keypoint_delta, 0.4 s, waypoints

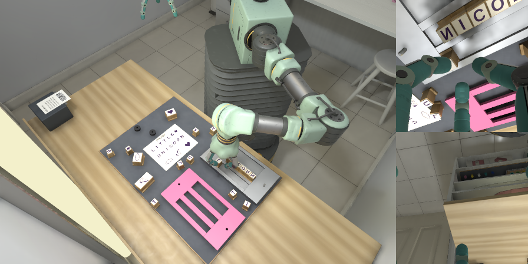R -181 646 1111, 0 100 0, 13 0 -99, 142, tips 0 -82 147, 71 41 147, -71 41 147. L 75 802 434, -2 100 0, 72 2 -69, 28, tips 0 22 146, 19 -11 147, -20 -11 147. Base. Camera 882, -1 82 57, 100 1 0

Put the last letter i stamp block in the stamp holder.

R501500500499500499499499499 L575507368515499506494500493i500500500m500500500
